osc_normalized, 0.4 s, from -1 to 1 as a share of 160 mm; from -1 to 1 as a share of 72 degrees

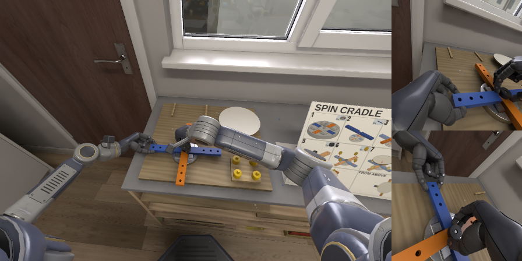R 473 49 69, 0 0 -100, 83 55 0, 26, tips 15 26 125, 23 67 126, 6 67 126, -10 40 66, -22 39 60. L 484 187 49, -2 -80 -60, -100 3 0, 13, tips 17 -27 124, 16 -66 125, 6 -45 63, -10 -43 56, -22 -42 51. Base. Head 0 50. Camera 110 2 604, 65 0 -76, 0 -100 0

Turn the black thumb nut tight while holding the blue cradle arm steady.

[0.000, -0.003, -0.002, 0.000, 0.000, 0.000, 0.82, 0.011, 0.107, -0.044, -0.009, -0.057, -0.022, 0.001, -0.069, -0.029, -0.001, -0.002, -0.014, 0.005, 0.000, -0.022, 0.000, 0.000, 0.000, 0.000, 0.000, 0.000, 1.00, -0.007, 0.001, 0.000, 0.000, 0.000, 0.000, 0.000, 0.000, 0.000, 0.000, 0.000, 0.000, 0.000, 0.000, 0.000, 0.000, 0.000, 0.000, 0.000, 0.000]
